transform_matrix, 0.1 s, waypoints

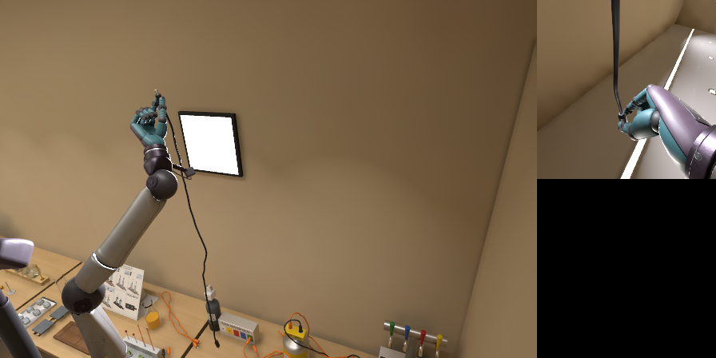R 388 -83 2167, 47 -12 87, 25 97 0, 2, tips 15 35 125, 16 59 126, 7 45 63, -10 44 55, -22 42 50. Base. Camera -302 -743 2353, 80 41 -44, 42 -91 -8
matrix: 0.845 0.255 0.470 0.388 -0.224 0.967 -0.121 -0.083 -0.486 -0.004 0.874 2.167; gripper: 0.002; thumb: 0.015 0.035 0.125; index: 0.016 0.059 0.126; middle: 0.007 0.045 0.063; ring: -0.010 0.044 0.055; little: -0.022 0.042 0.050
base: 0.000 0.000 0.000

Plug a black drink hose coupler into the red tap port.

matrix: 0.845 0.255 0.469 0.387 -0.224 0.967 -0.122 -0.086 -0.485 -0.002 0.875 2.167; gripper: 0.000; thumb: 0.019 0.067 0.111; index: 0.021 0.028 0.111
base: -0.033 -0.080 -0.002
